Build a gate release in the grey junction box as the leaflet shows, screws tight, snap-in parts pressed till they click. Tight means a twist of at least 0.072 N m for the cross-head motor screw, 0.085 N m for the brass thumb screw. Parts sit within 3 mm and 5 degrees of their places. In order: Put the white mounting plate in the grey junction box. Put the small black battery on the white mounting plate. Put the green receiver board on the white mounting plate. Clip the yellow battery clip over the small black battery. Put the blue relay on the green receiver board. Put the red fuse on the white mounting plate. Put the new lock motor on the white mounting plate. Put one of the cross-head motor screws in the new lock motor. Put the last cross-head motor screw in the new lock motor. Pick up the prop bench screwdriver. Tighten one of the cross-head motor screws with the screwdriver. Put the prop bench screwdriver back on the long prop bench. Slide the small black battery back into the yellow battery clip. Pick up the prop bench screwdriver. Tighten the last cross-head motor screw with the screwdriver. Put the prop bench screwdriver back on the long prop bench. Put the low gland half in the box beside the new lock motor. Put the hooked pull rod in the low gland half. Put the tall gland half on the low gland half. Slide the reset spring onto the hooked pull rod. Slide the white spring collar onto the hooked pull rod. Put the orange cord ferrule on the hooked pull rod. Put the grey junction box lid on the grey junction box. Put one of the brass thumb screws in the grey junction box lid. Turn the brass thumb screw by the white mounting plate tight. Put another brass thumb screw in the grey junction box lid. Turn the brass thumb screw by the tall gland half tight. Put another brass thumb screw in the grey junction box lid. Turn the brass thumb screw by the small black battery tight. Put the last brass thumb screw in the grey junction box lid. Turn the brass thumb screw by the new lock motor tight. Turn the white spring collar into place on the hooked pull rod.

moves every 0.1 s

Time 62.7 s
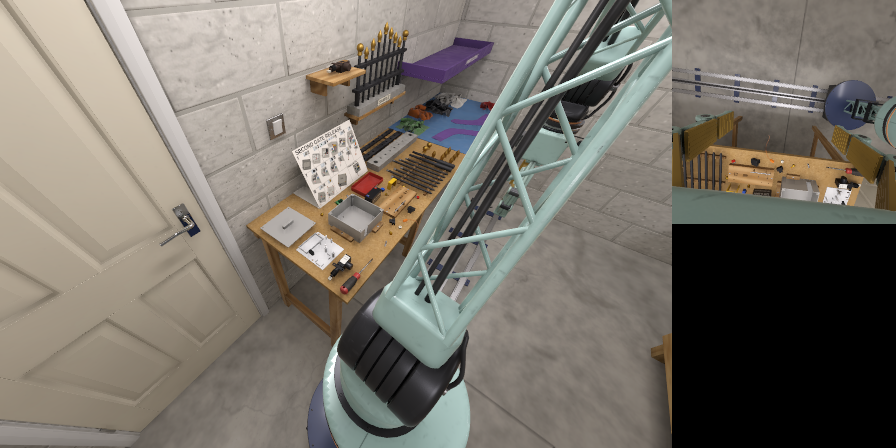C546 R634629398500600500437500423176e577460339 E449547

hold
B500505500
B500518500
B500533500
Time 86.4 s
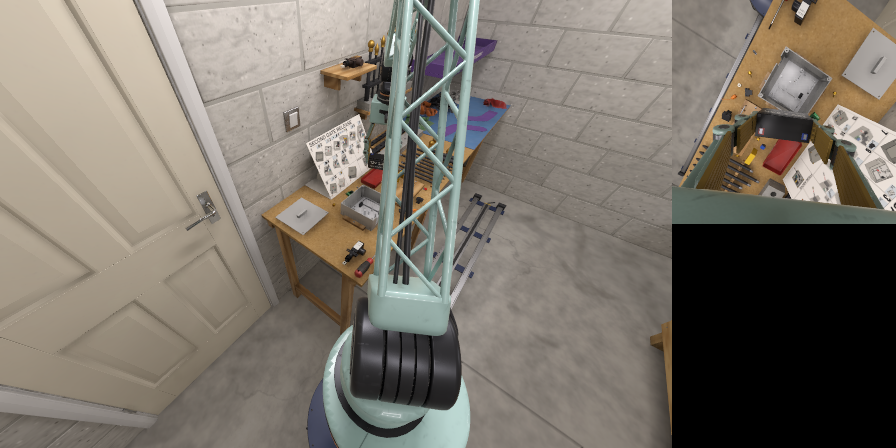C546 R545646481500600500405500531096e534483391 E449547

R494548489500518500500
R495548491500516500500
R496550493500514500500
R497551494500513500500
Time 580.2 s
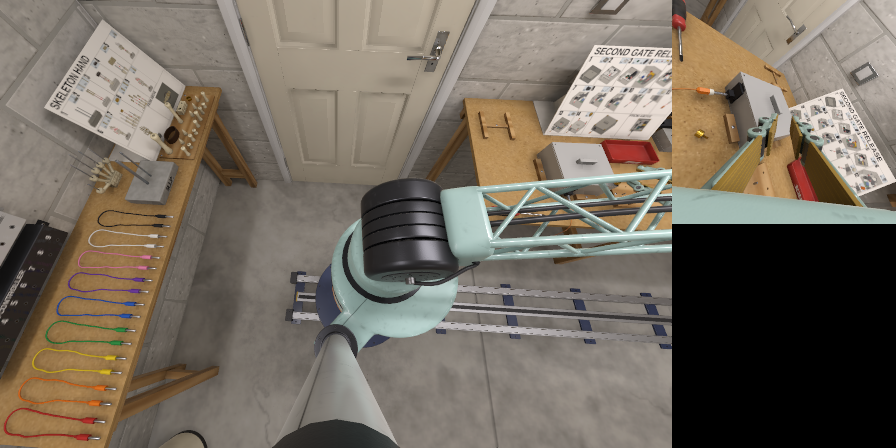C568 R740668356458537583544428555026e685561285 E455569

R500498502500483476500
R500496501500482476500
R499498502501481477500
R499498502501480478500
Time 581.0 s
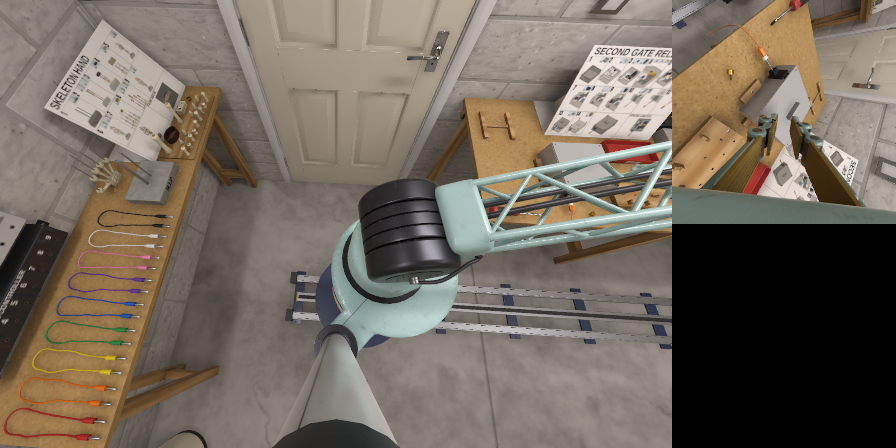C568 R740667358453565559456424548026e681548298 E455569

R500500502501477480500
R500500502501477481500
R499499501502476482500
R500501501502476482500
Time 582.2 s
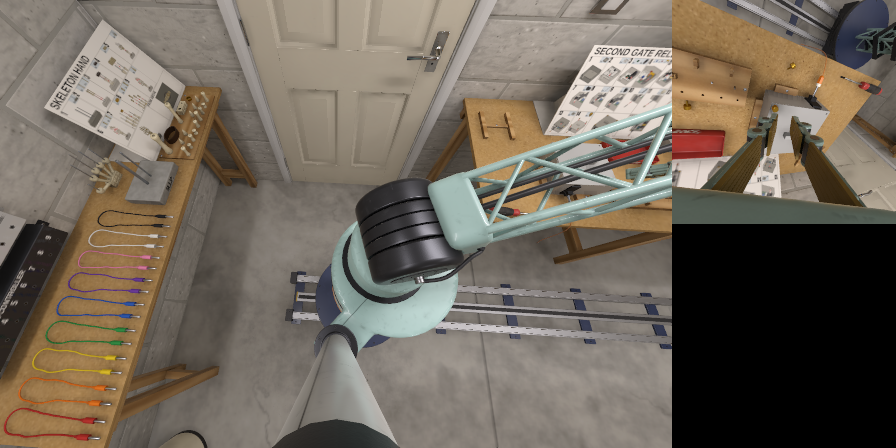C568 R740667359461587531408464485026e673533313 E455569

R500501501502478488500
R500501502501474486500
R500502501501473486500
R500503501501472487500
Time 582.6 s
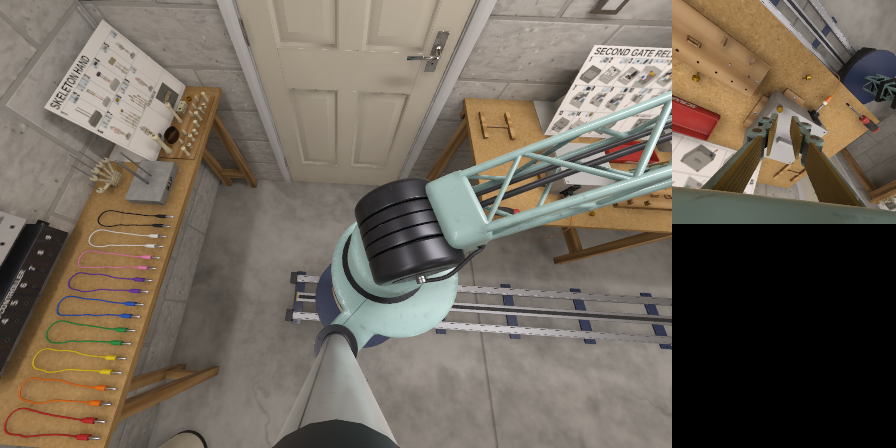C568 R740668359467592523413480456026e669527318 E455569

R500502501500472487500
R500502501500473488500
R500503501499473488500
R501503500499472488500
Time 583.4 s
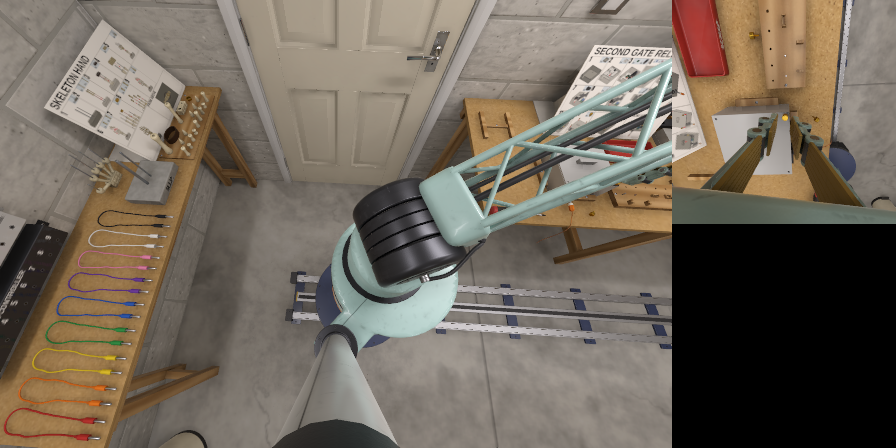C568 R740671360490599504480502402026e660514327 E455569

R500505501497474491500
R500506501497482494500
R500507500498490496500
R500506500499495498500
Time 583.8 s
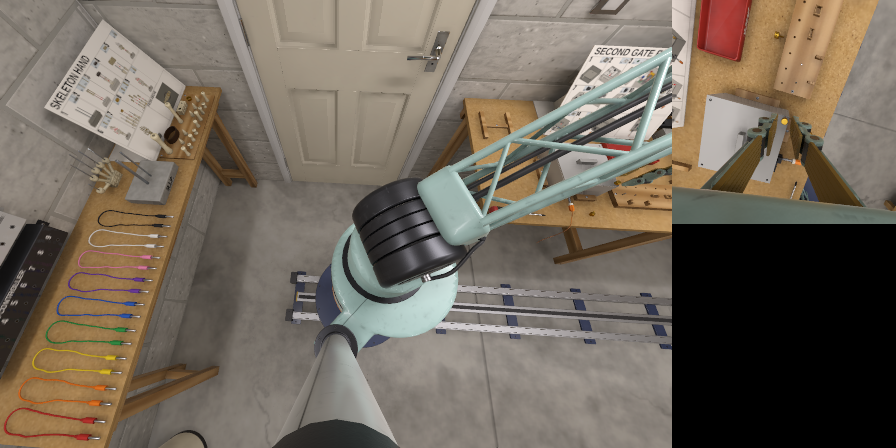C568 R740674360499600500510500400026e657511330 E455569

hold
hold
hold
R500505499500500500497
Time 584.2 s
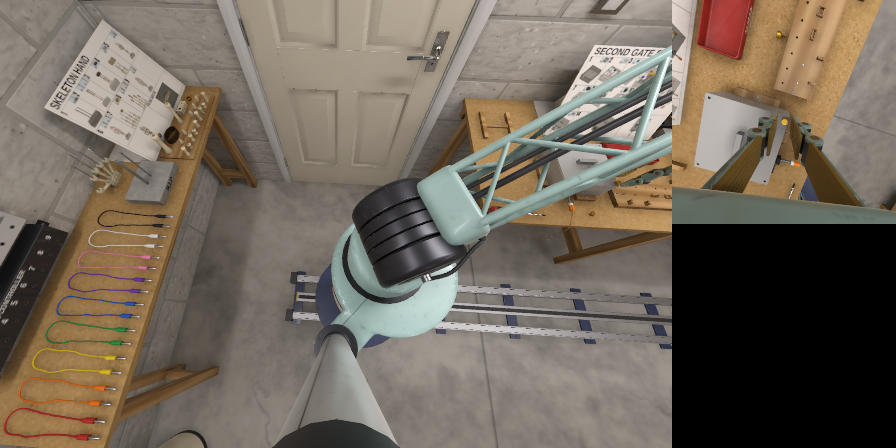C568 R740674360500600500511500401026e657511330 E455569

R500509499
R500512500
R499509500
R500505500
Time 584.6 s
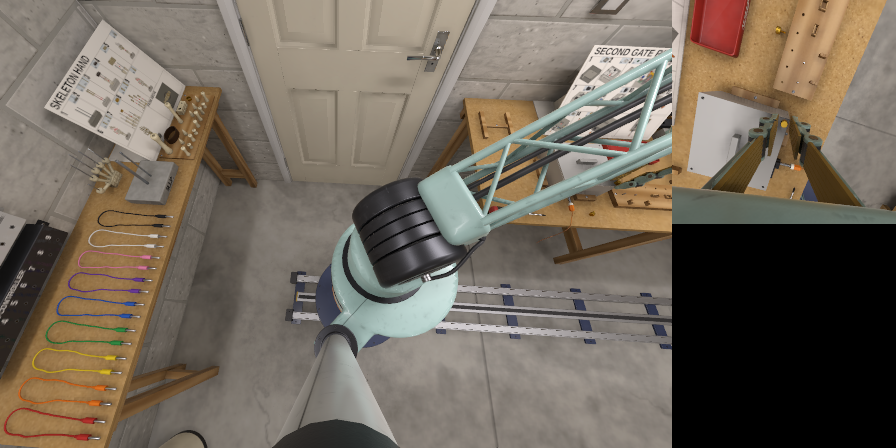C568 R740679360500600499511500401023e658514331 E455569

hold
R500500500
R500500500500500500477
hold
hold
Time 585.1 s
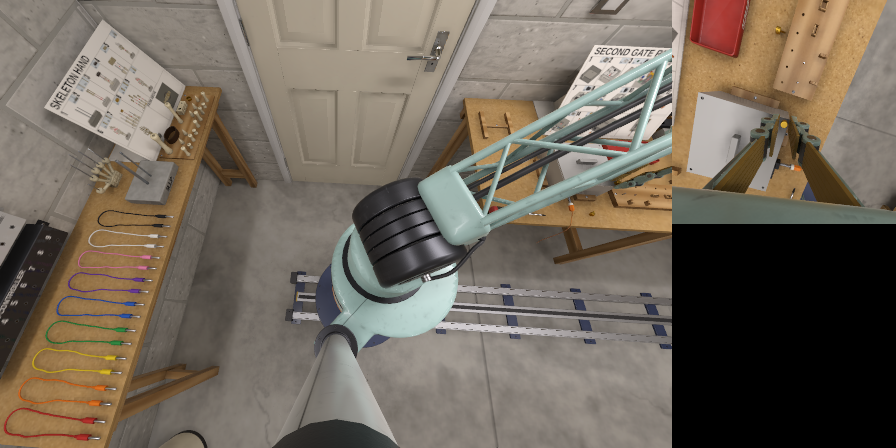C568 R740679360500600500511500401014e658514331 E455569

hold
hold
hold
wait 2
R500500500500517500500
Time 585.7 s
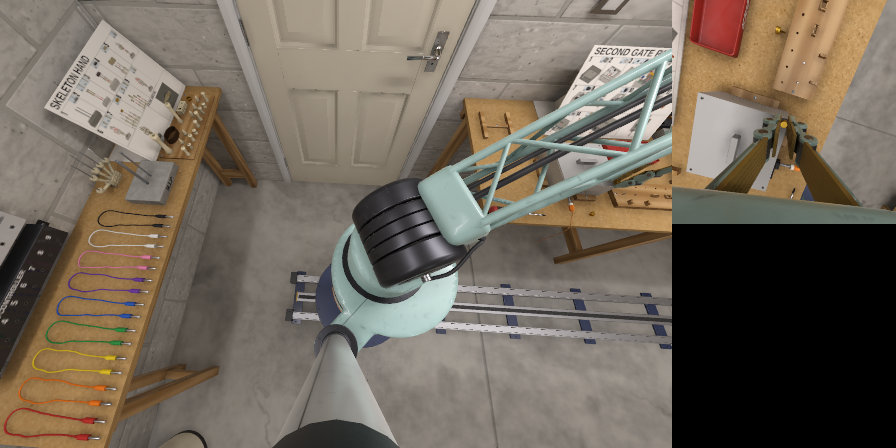C568 R740679360500600500511500401012e658514331 E455569

R500500500500535500500
R500500500500540500500
R500500500500540500500
R500500500500540500500
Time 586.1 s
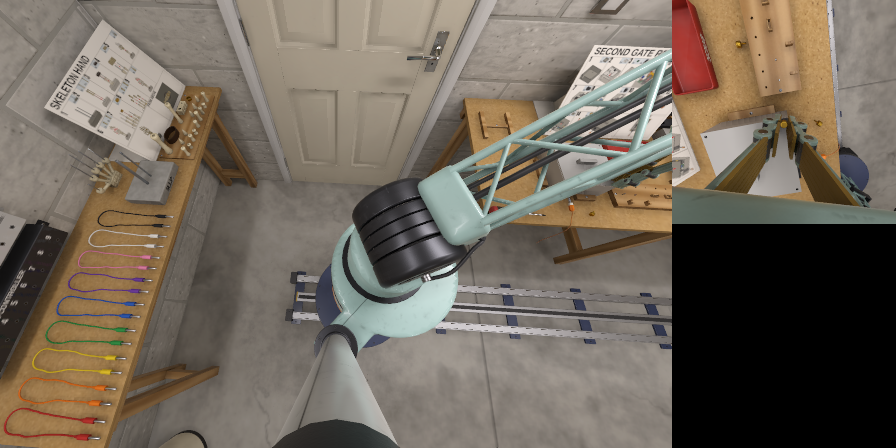C568 R740679360500600500456499410012e658514331 E455569

R500500500500540500500
R500500500500540499500
R500500500500540499500
R500500501500540500500
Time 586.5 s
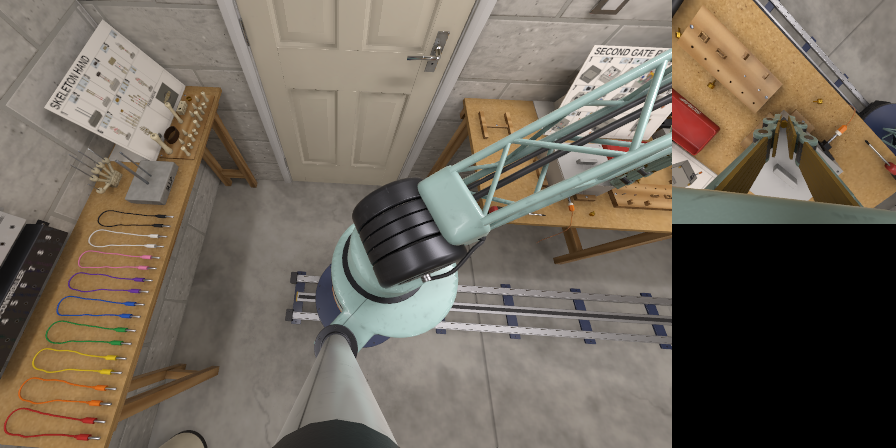C568 R740679360501600499412500453012e658514331 E455569

R500500501501540501500
R500500500501540500500
R500500500500541500500
R500500500500540500500
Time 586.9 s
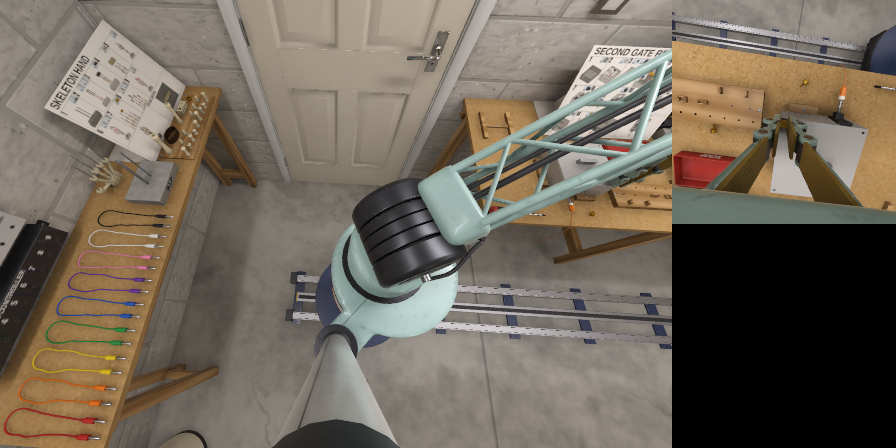C568 R740679360500600500401500514012e658514331 E455569

R500500501500540500500
R500500500500540500500
R501500500500540500500
R501500500500540500500
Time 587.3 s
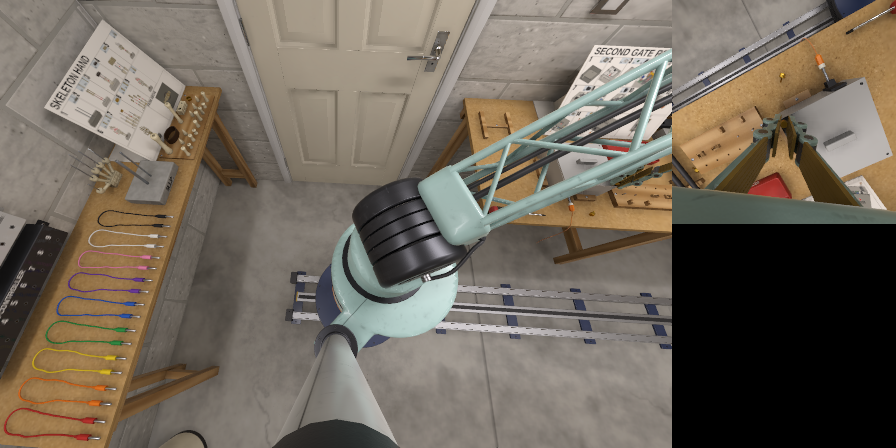C568 R740679360500600500427500568012e658514331 E455569

R501500500500540499500
R500500500500540499500
R500500500500540500500
R500500500500540500500
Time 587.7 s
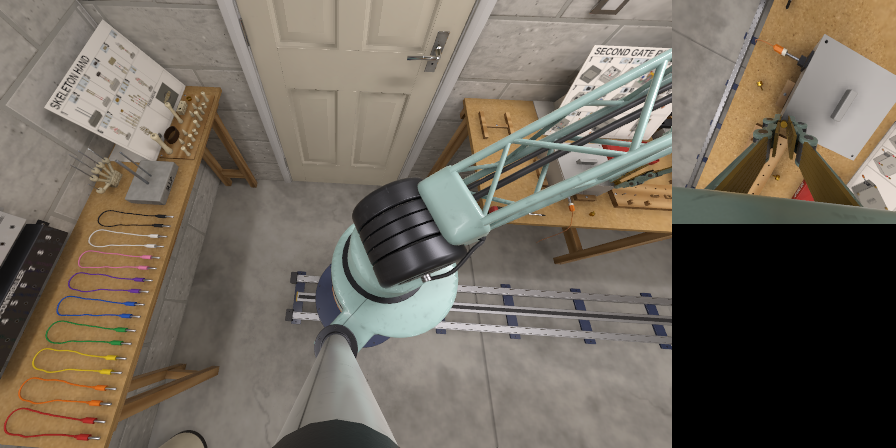C568 R740679360500600500480500598012e658514331 E455569

R500500500500541500500
R500500500500540500500
R501500500500540500500
R500500500500540500500
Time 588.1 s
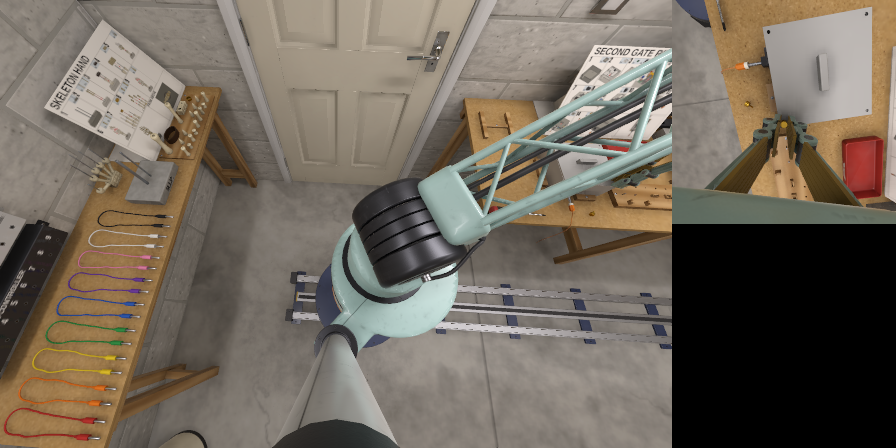C568 R740679360500600499541501591012e658514331 E455569

R500500500500540499500
R500500500500540499500
R500500500500540500500
R500500499501540500500
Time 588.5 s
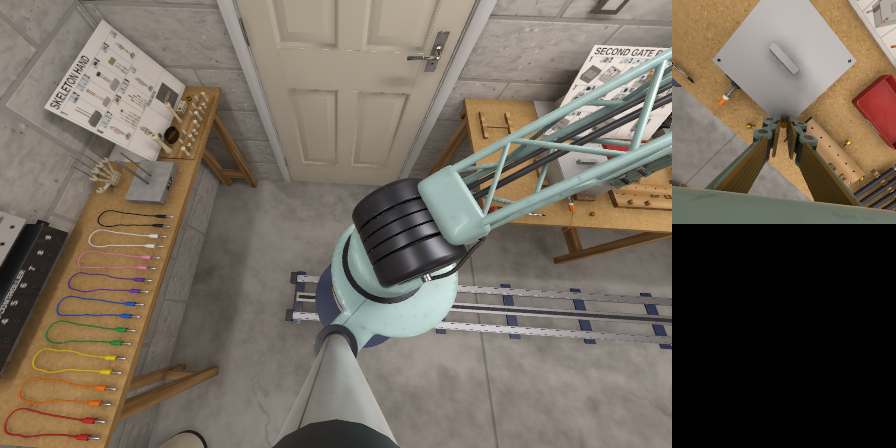C568 R740679360500600499586500550012e658514331 E455569

R500500499501540500500
R500500499500540500500
R500500500500541500500
R500500500500540500500
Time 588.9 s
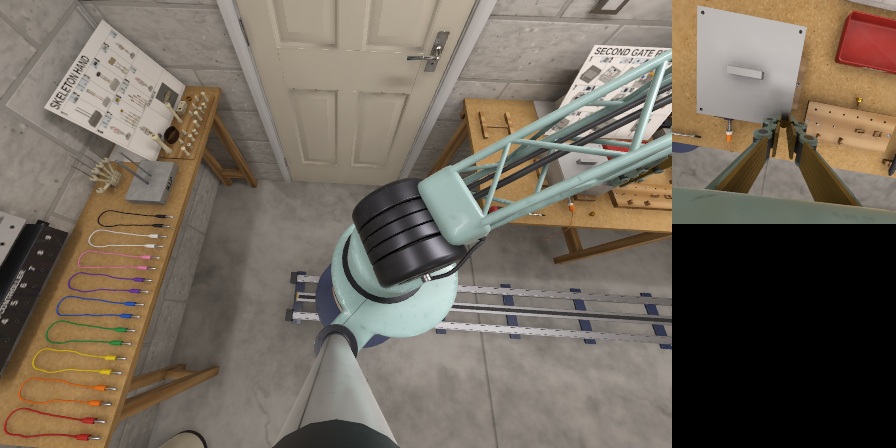C568 R740679360500600500600500490012e658514331 E455569

R500500500500540500500
R500500500500540500500
R500500500500540500500
R500500500500540500500
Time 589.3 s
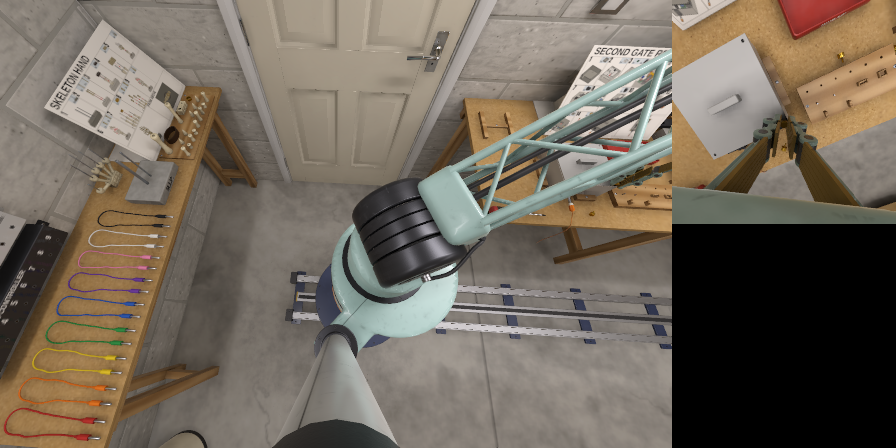C568 R740679360500600500575500434012e658514331 E455569

R500500500500535500500
R500500500500520500500
hold
hold
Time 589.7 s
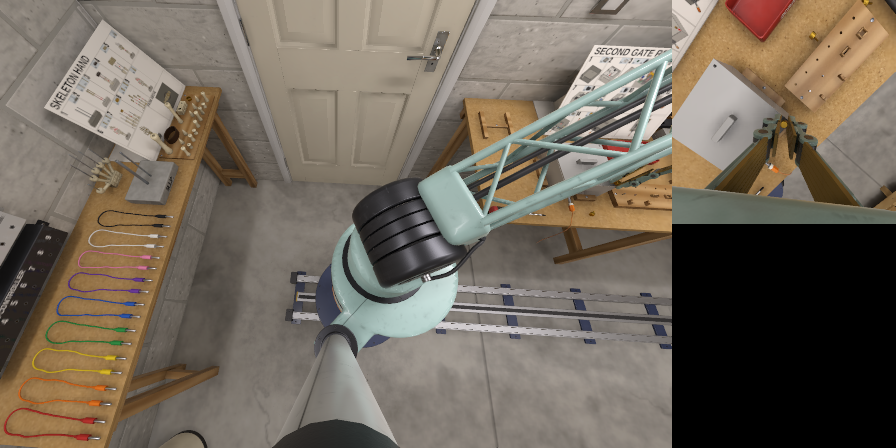C568 R740679360500600500550500413012e658514331 E455569

R500500500500500500510
R500500500500500500508
hold
hold
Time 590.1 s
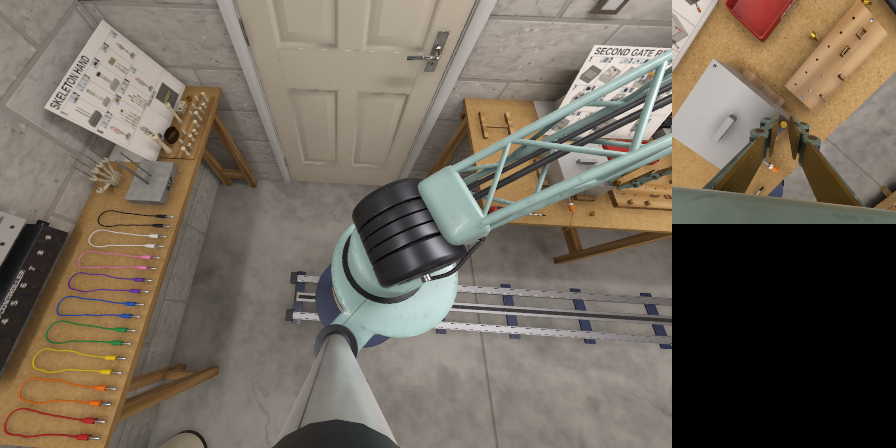C568 R740679360500600500550500413020e658514331 E455569

R500500500500499500500
R500500500500487500500
R500500500500471500500
R500500500500462500500
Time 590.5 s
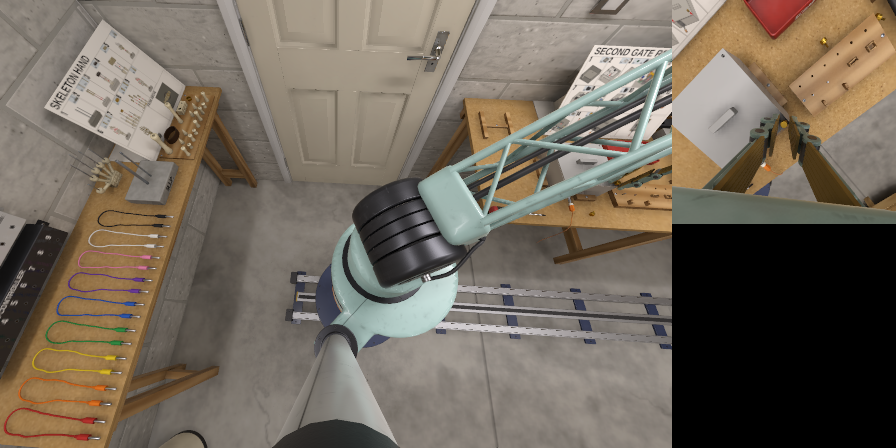C568 R740679360500600500567500426020e658514331 E455569

R500500500500459500500
R500500500500459500500
R500500500500459500500
R500500500500460500500
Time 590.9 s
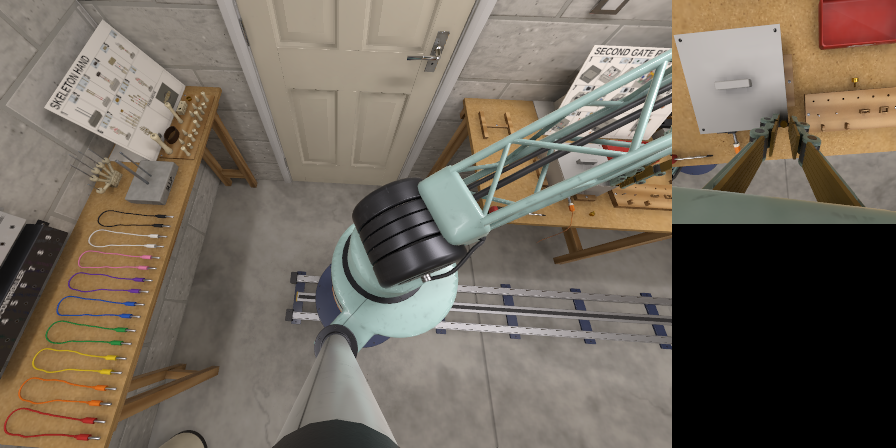C568 R740679360500600500598500480020e658514331 E455569

R500500500500460500500
R500500500500459500500
R500500500500459500500
R500500500500460500500
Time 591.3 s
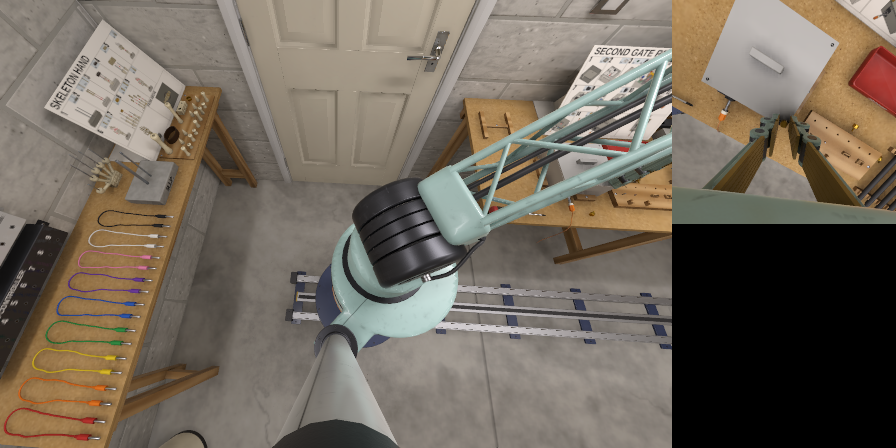C568 R740679360500600500594500534020e658514331 E455569

R500500500500460500500
R500500500500459500500
R500500500500459500500
R500500500500460500500
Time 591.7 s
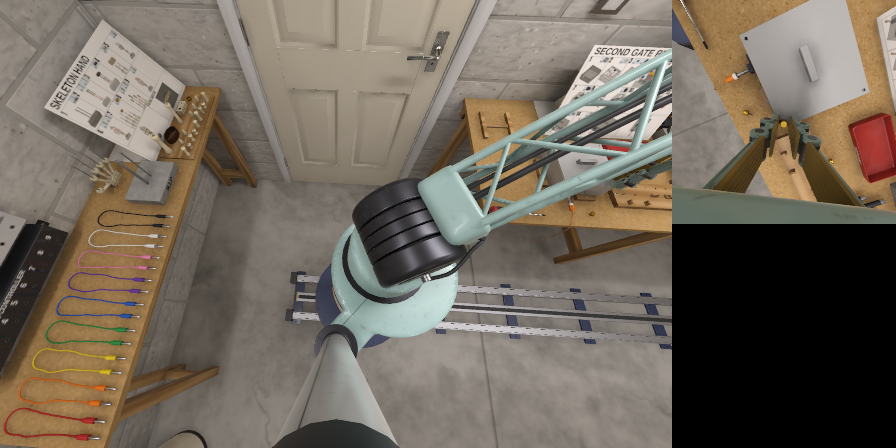C568 R740679360500600500549500587020e658514331 E455569

R500500500500460500500
R500500500500459500500
R500500500500459500500
R500500500500460500500
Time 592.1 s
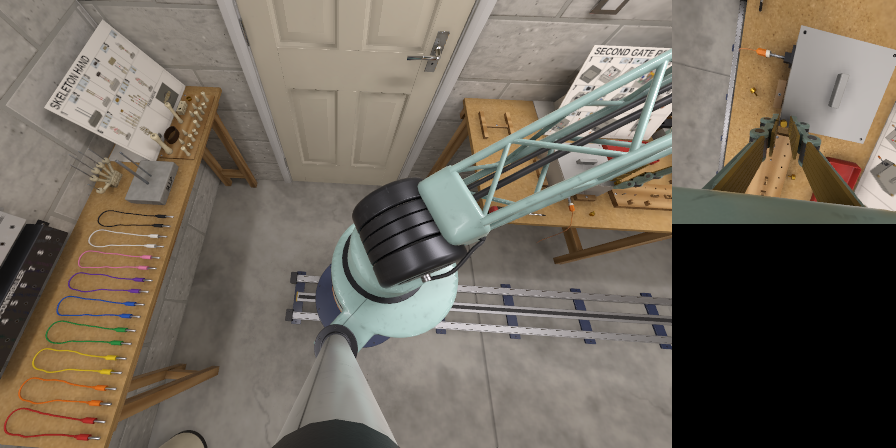C568 R740679360500600500489500599020e658514330 E455569

R500500500500460500500
R500500500499459500500
R500500500499459500500
R500500500500460500500
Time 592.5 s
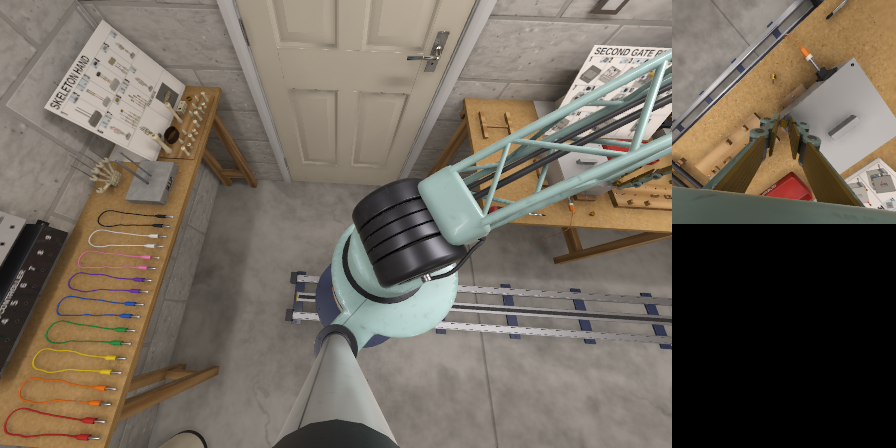C568 R740679360500600500433500574020e658514331 E455569

R500500500500460500500
R500500500500459500500
R500500501500459500500
R500500500500460500500
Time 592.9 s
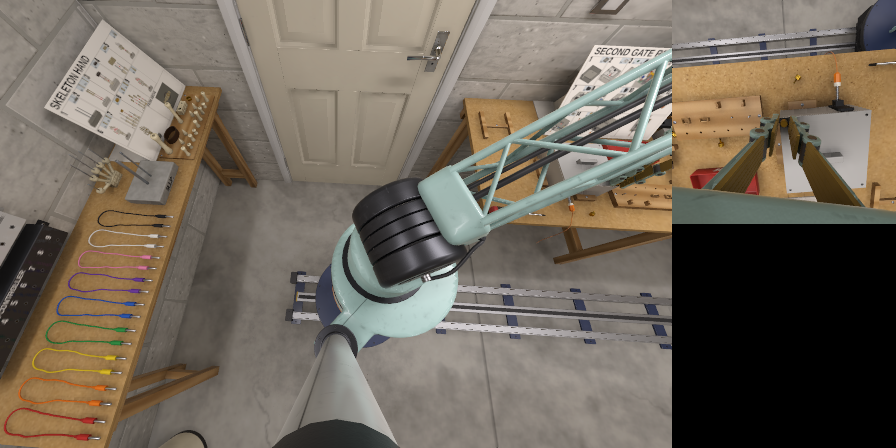C568 R740679360500600500404500528020e658514331 E455569

R500500500500460500500
R500500500500459500500
R500500500500459500500
R500500500500460500500
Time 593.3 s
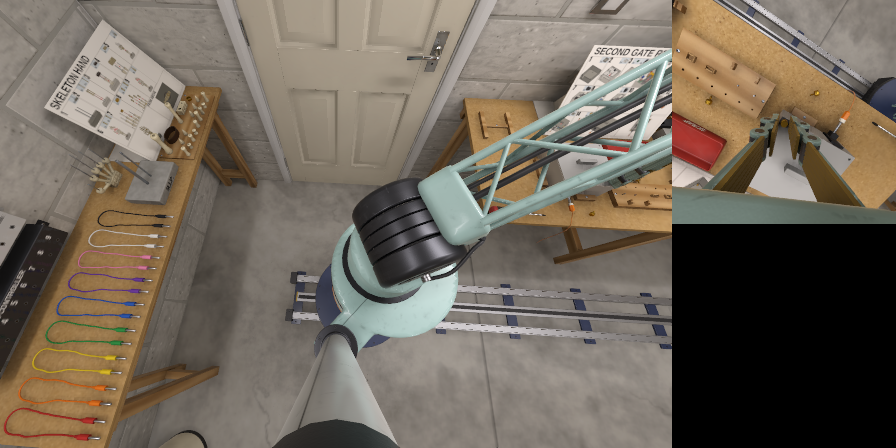C568 R740679360500600500409500459020e658514331 E455569

R500500500500460500500
R500500500500459500500
R500500500500459500500
R500500500500460500500
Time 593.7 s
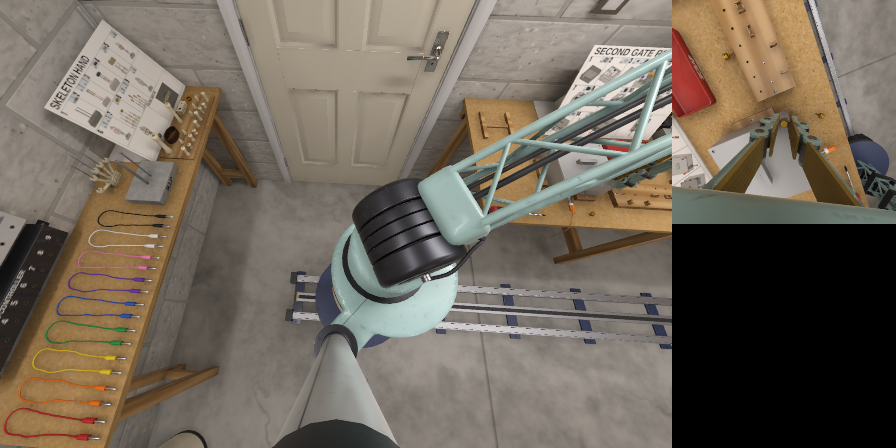C568 R740679360500600500444500417020e658514331 E455569

R500500500500460500500
R500500500500459500500
R500500500500461500500
R500500500500475500500
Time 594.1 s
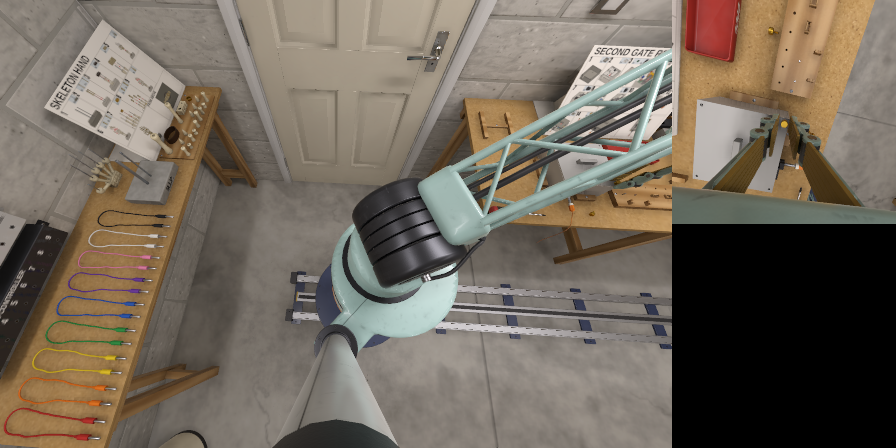C568 R740679360500600500510500400020e658514331 E455569

R500500500500492500480
hold
hold
hold
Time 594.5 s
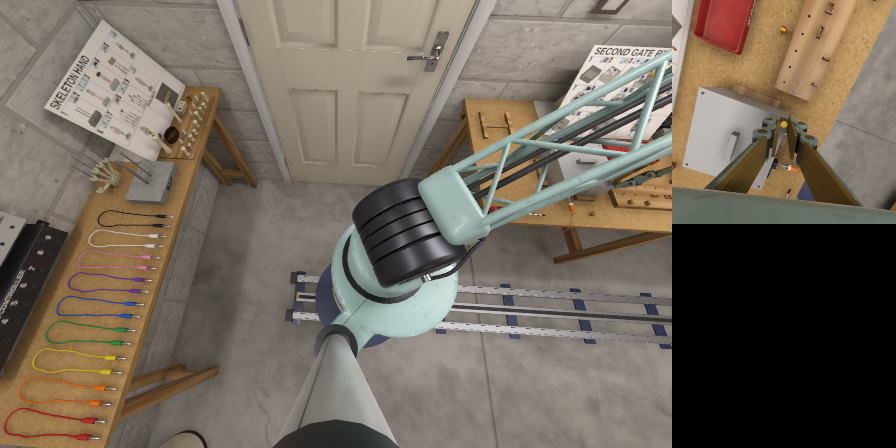C568 R740679360500600500517500401013e658514331 E455569

R500500500500500500500
hold
R500500500500502500500
R500500500500516500500
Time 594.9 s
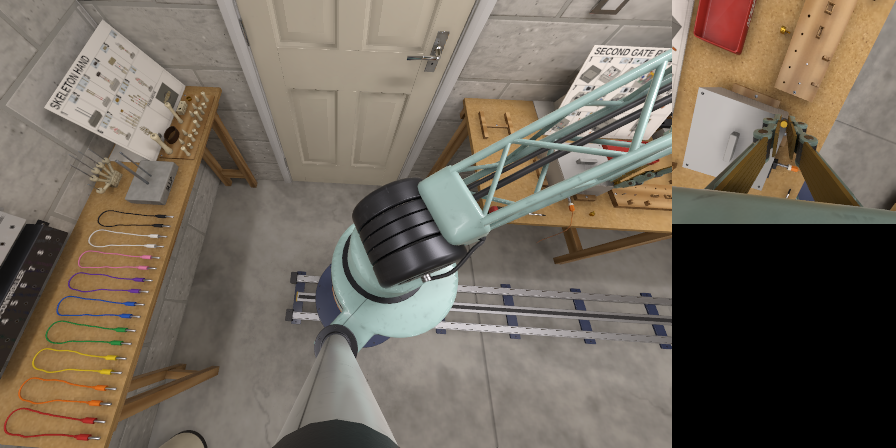C568 R740679360500600500517500401012e658514331 E455569

R500500500500532500500
R500500500500539500500
R500500500500540500500
R500500500500540500500
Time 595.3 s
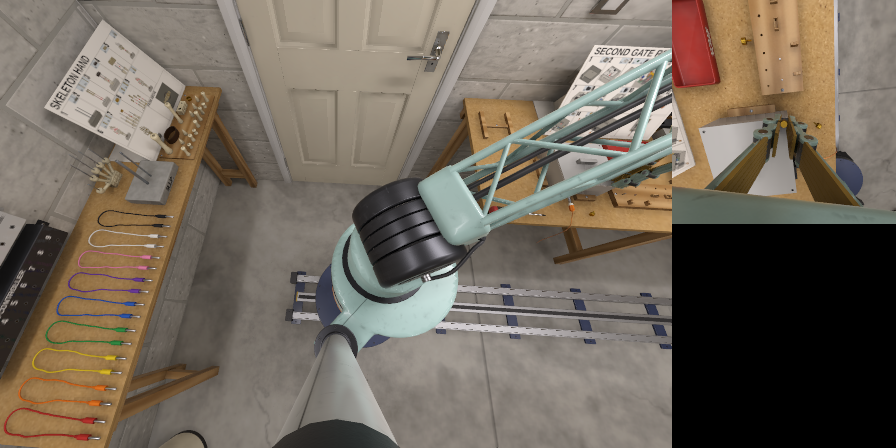C568 R740679360500600500462500407012e658514331 E455569

R500500500500541500500
R500500500500541500500
R500500500500541500500
R500500500500541500500
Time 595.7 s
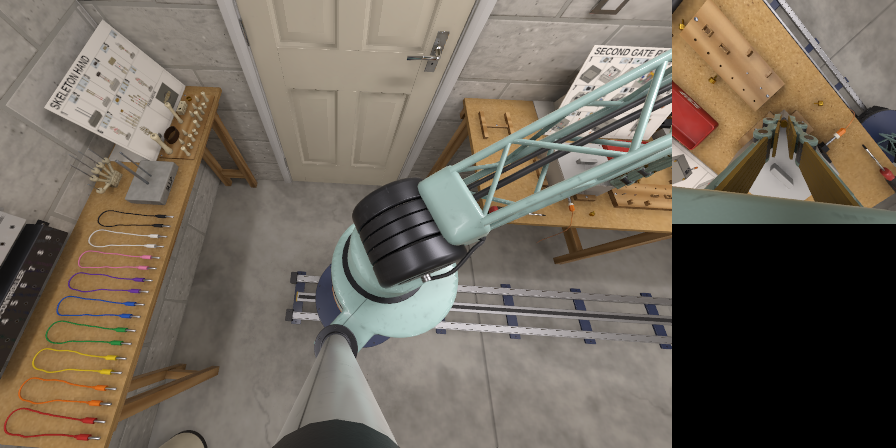C568 R740679360500600500415500448012e658514331 E455569

R500500500500540500500
R500500500500540500500
R500500500500541500500
R500500500500541500500
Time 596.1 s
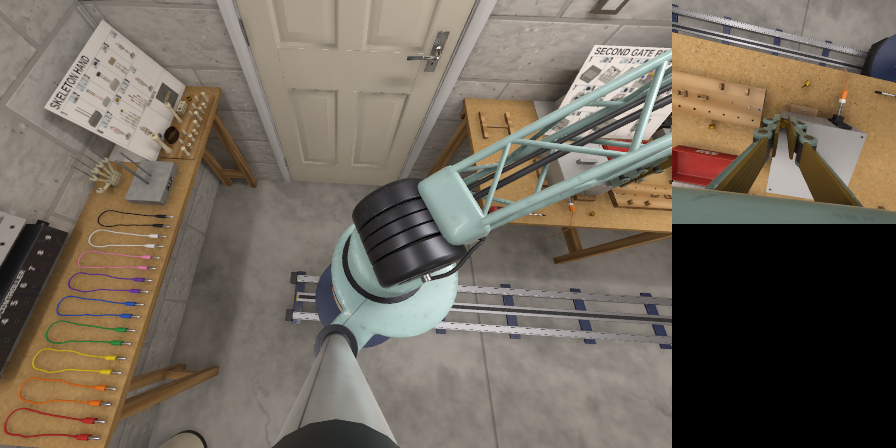C568 R740679360500600500400500508012e658514331 E455569

R500500500500540500500
R500500500500540500500
R500500500500540500500
R500500500500541500500
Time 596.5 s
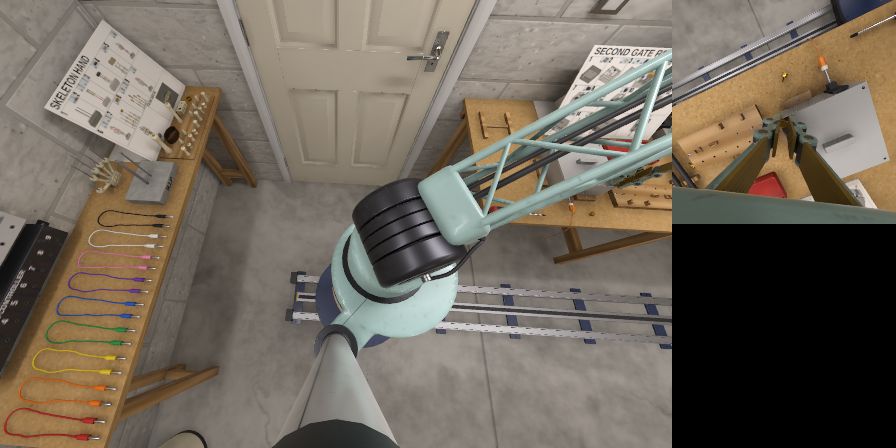C568 R740679360500600500423500564012e658514331 E455569

R500500500500541500500
R500500500500541500500
R500500500500541500500
R500500500500540500500
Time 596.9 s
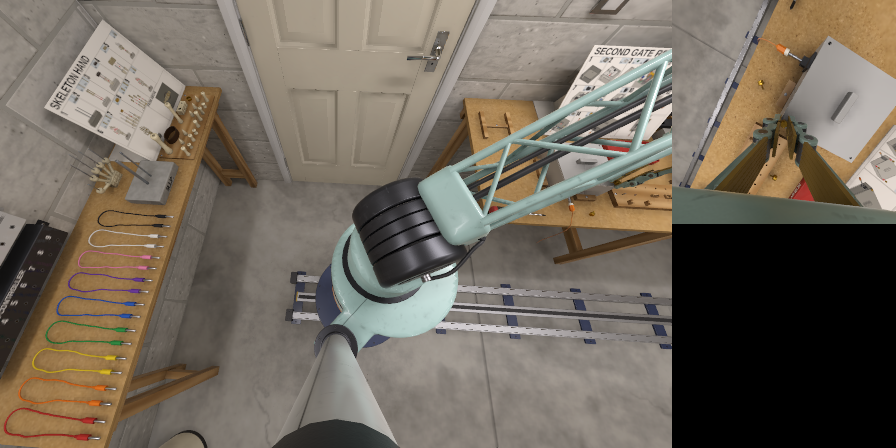C568 R740679360500600500476500597012e658514330 E455569

R500500500500540500500
R500500500500541500500
R500500500500541500500
R500500500500541500500
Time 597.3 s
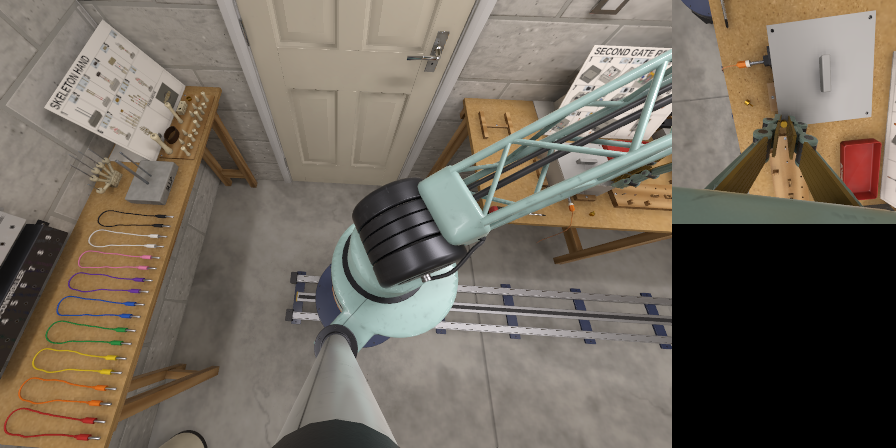C568 R740679360500600500538500593012e658514330 E455569

R500500500500540500500
R500500500500540500500
R500500500500540500500
R500500500500541500500
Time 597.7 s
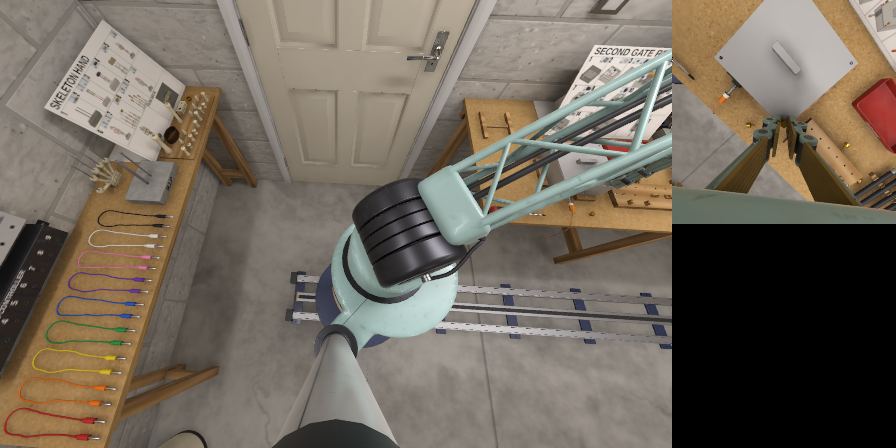C568 R740679360500600500585500553012e658514330 E455569

R500500500500541500500
R500500500500540500500
R500500500500540500500
R500500500500541500500
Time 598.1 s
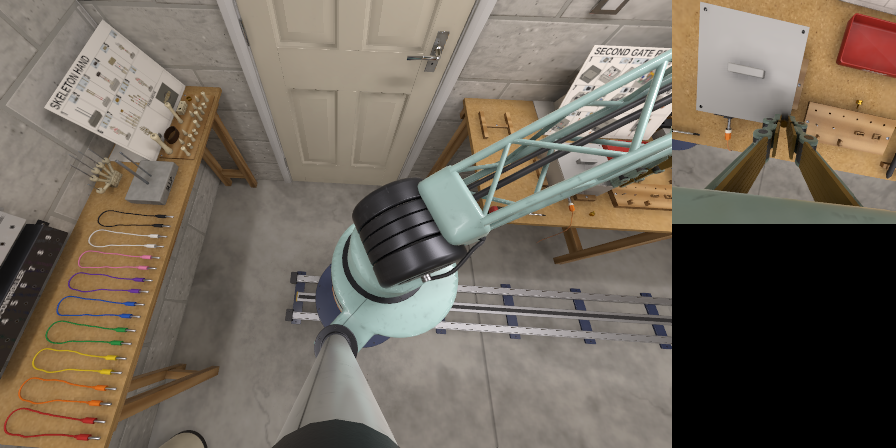C568 R740679360500600500600500501012e658514331 E455569

R500500500500541500500
R500500500500540500500
R500500500500540500500
R500500500500541500500
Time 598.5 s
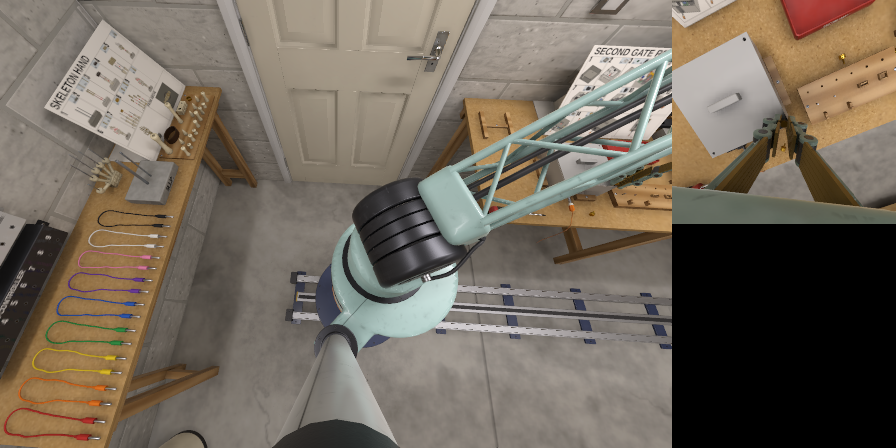C568 R740679360500600500582500442012e658514331 E455569

R500500500500537500500
R500500500500522500500
hold
hold
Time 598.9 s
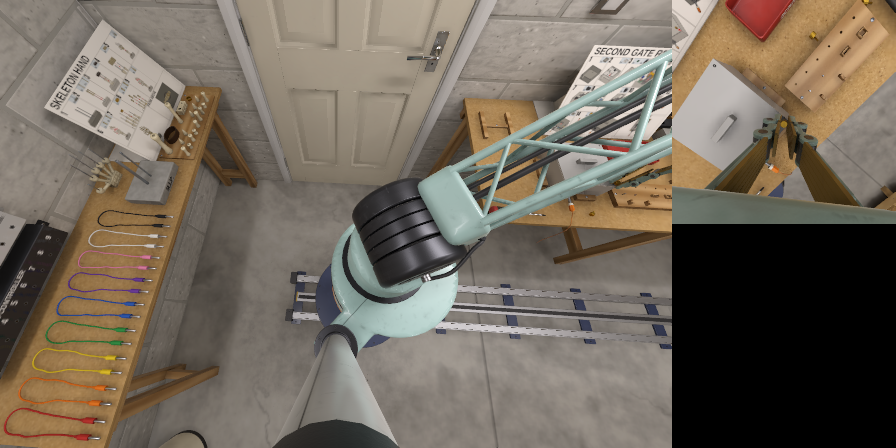C568 R740679360500600500550500413012e658514331 E455569

R500500500500500500510
R500500500500500500508
hold
hold
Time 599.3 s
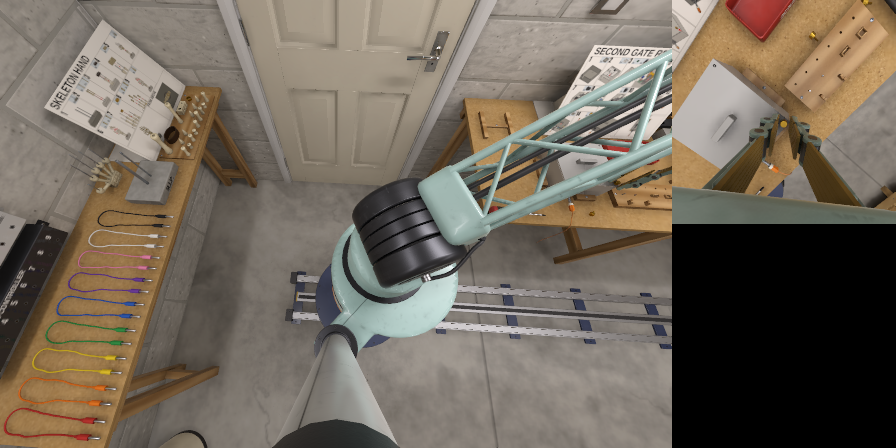C568 R740679360500600500550500413020e658514330 E455569

hold
R500501500500489500500
R500501500500472500500
R500501500500461500500
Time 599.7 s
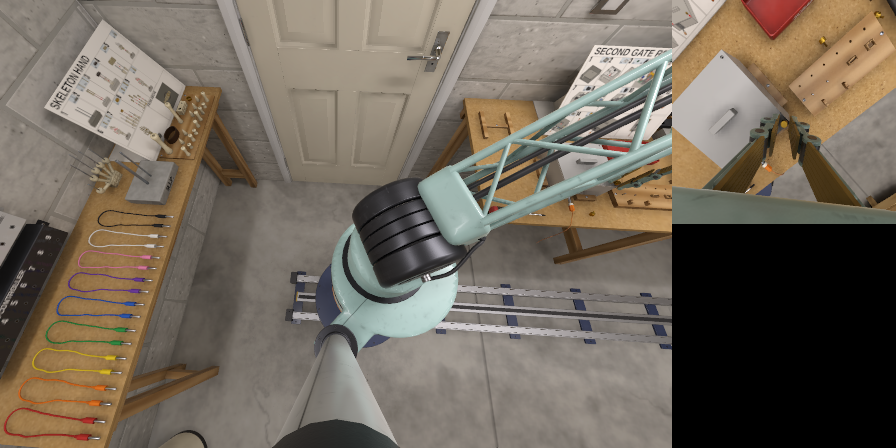C568 R740679360500600500566500425020e658514330 E455569

R500501500500459500500
R500501500500459500500
R500501500500459500500
R500501499500460500500
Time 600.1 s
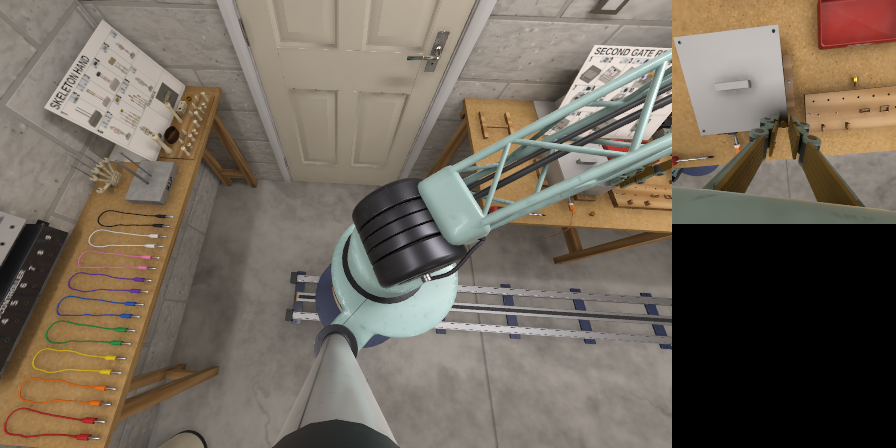C568 R740679360500600500598500478020e658514331 E455569

R500501500500460500500
R500501500500459499500
R500501500500459499500
R500501499500459500500
